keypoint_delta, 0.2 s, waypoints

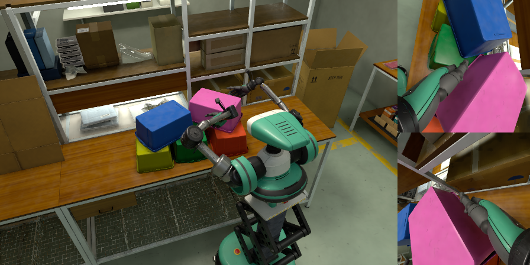R 185 1136 1678, -75 35 -55, -34 52 79, 0, tips 64 96 80, 23 81 105, 4 85 112, -13 78 105, -31 68 91. L 85 1137 1488, 4 41 91, 72 -64 26, 0, tips 65 -95 80, 23 -81 105, 4 -84 111, -13 -78 105, -31 -68 91. Base. Camera 1401, -2 65 76, 100 3 0

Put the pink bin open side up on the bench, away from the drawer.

R499525502502499498502499498t500500500i500500500m500500500r500500500l500500500 L499524499502499501502499501i500500500m500500500r500500500l500500500 B500500500
